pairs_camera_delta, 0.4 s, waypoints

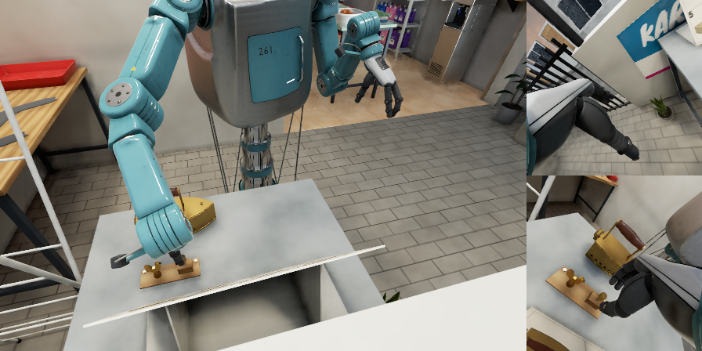R -191 173 630, 1 77 64, -24 -62 74, 38, tips 15 21 125, 21 74 125, 4 73 125. L 334 -210 827, 1 76 65, -60 -51 61, 96, tips 15 12 123, 21 -106 124, 4 -106 125. Base. Camera 618, -1 -76 -65

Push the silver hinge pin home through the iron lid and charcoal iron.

R: position x=+0 y=+2 z=+1 rotation rx=-0.2 ry=-0.1 rz=+0.1 grip=-3 thumb thumb_x=+0 thumb_y=+3 thumb_z=+0 index index_x=+0 index_y=-3 index_z=+0 middle middle_x=+0 middle_y=-3 middle_z=+0 | L: position x=+0 y=+0 z=+0 | base forward=+0 left=+0 turn_left=+0.0
